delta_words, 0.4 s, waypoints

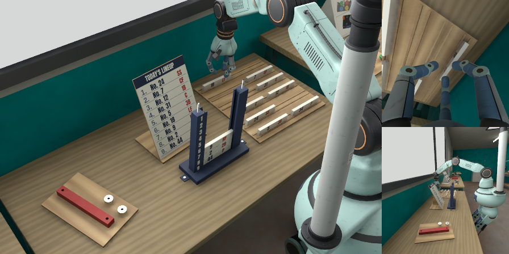R 147 947 1306, 0 100 -2, -61 2 79, 32, tips 0 -24 147, 21 12 147, -21 12 147. Base. Camera 1036, 2 69 72, 100 -3 0

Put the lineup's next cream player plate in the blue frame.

R left 14 down 25 away 26 tipaway 1 close 1t500499500i500500499m500500499 B500500500
